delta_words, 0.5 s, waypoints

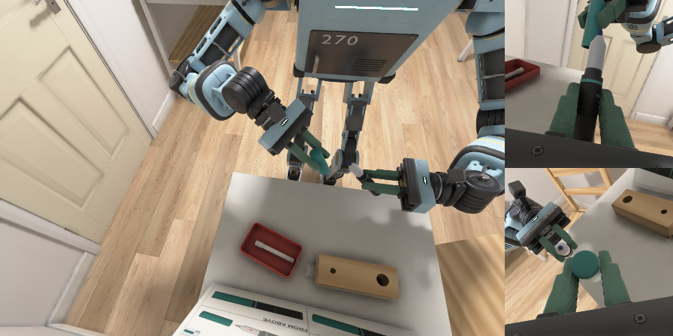R 114 439 292, 72 47 -52, -67 25 -70, 23. L 233 505 276, -98 3 19, 19 0 98, 22. Base. Camera 614, -5 85 53, 100 6 0

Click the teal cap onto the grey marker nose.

R right 28 up 30 tipnear 3 tipright 16 close 23 L right 0 close 22
